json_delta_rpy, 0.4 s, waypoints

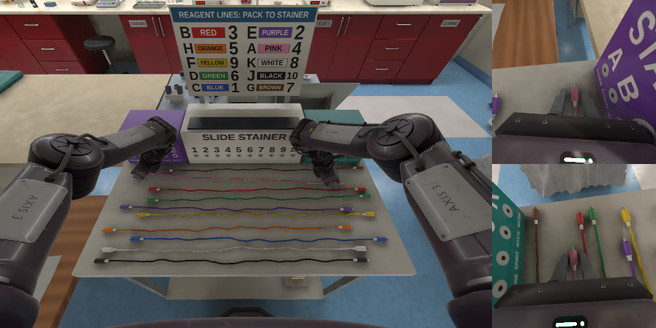R 581 -336 17, -3 -57 -82, -100 5 1, 24. L 629 413 16, 13 63 -76, 98 -21 0, 29. Base. Head 0 50. Camera 135 0 661, 64 0 -77, 0 -100 0

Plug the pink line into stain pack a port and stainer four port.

{"right": {"position": {"x": 0.0, "y": 0.2, "z": 0.0}, "grip": 0.00}, "left": {"position": {"x": 0.0, "y": -0.1, "z": 0.2}, "rotation": {"roll": 0.0, "pitch": -0.1, "yaw": 0.0}, "grip": 0.00}, "base": {"forward": 0.1, "left": 0.1, "turn_left": 0.0}, "head": {"pan": 0.1, "tilt": 0.0}}
